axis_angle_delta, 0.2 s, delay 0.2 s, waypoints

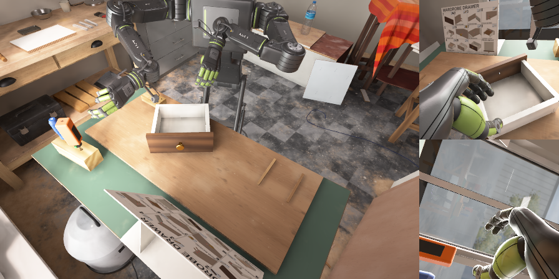R 692 -296 1096, 41 -87 -27, 91 38 14, 64, tips 15 7 124, 24 86 125, 6 86 125, -10 40 66, -21 39 59. L 382 -30 1048, 15 -40 -90, -97 -25 -6, 40, tips 15 -19 124, 21 -74 125, 3 -75 125, -12 -75 122, -28 -77 109. Base. Camera 1182 199 1594, -65 -14 -74, -23 97 1

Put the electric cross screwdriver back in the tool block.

done
